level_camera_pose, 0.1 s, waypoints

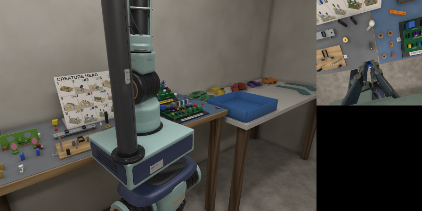R -115 266 907, -1 100 -1, 80 2 60, 14. Base. Camera 448, -1 33 94, 100 3 0
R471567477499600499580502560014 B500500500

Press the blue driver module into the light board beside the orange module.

R480567484500600500576500564000
